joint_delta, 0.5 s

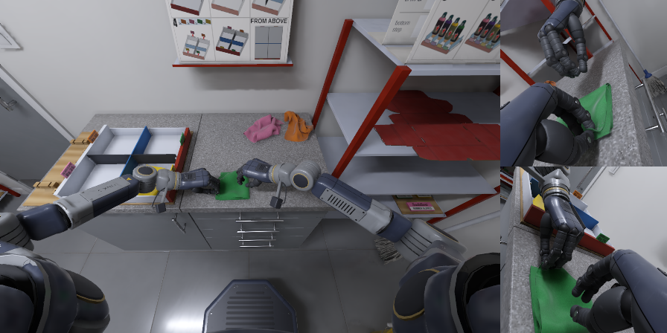R joints 48 49 -95 98 65 -35 -19, 467 19 78, 17 33 -93, 44 82 37, 9, tips 15 35 125, 24 58 126, 7 59 125, -10 40 66, -21 39 60. L joints 62 67 -115 79 -30 43 77, 463 137 24, 11 -43 -89, -23 86 -45, 0, tips 17 -45 121, 23 -57 124, 5 -53 123, -10 -42 57, -22 -41 51. Torso joints 650. Base. Head 0 52. Camera 109 1 634, 61 0 -79, 0 -100 0

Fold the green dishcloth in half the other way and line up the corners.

Rt499499500i500499500m500499500r500500500l500500500 L500522502538501472525500t500489495i499507498m500504498r499500499l500500500 B500500500
